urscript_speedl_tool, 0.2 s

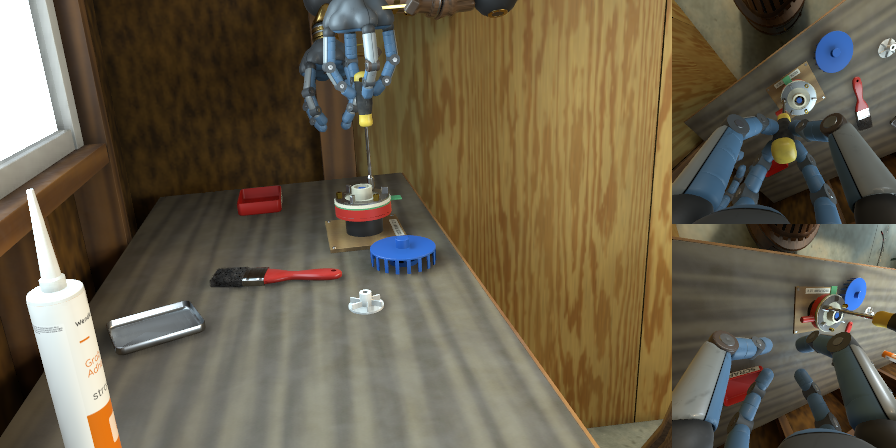R -25 241 1415, 3 91 -42, -65 -31 -69, 53, tips 0 -36 178, 37 0 179, 0 36 179, -36 0 179. L 39 158 1247, 1 100 0, 27 -1 -96, 26, tips 0 23 177, 24 0 178, 0 -23 178, -24 1 177. Base. Camera 1383, -3 32 95, 100 9 0

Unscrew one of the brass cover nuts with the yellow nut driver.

speedl(in_tool([0.000, 0.000, 0.000, 0.00, 0.00, 0.00]), a=5) # right
rq_move(186) # right
set_thumb([0.000, 0.000, 0.000]) # right
set_index([0.000, 0.000, 0.000]) # right
set_middle([0.000, 0.000, 0.000]) # right
set_ring([0.000, 0.000, 0.000]) # right
speedl(in_tool([0.002, 0.002, 0.000, 0.00, 0.01, -1.84]), a=5) # left
rq_move(240) # left
set_thumb([0.000, 0.000, 0.000]) # left
set_index([0.000, 0.000, 0.000]) # left
set_middle([0.000, 0.000, 0.000]) # left
set_ring([0.000, 0.000, 0.000]) # left
set_base([0.000, 0.000, 0.00])
